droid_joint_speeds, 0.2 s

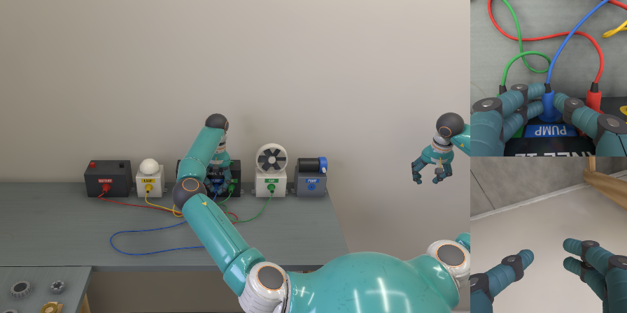R joints 138 106 -64 112 -78 108 151, 471 -388 138, 28 -11 -95, 38 92 0, 32, tips 0 -25 145, 12 24 147, -12 24 146. L joints 138 62 -82 60 -78 105 105, 647 269 54, -4 2 -100, 23 97 1, 7, tips 0 13 145, 12 -11 146, -12 -12 146. Torso joints 233. Base. Camera -593 439 905, 85 -16 -50, -18 -98 1

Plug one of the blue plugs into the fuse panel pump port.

[0.00, 0.00, 0.00, 0.00, 0.00, 0.00, 0.00, 0.75, 0.000, 0.000, 0.000, 0.000, 0.000, 0.000, 0.000, 0.000, 0.000, 0.01, 0.02, 0.01, 0.02, 0.01, 0.02, 0.01, 1.00, 0.000, 0.065, 0.025, 0.000, -0.055, 0.020, 0.000, -0.050, 0.015, 0.000, 0.000, 0.000, 0.00]
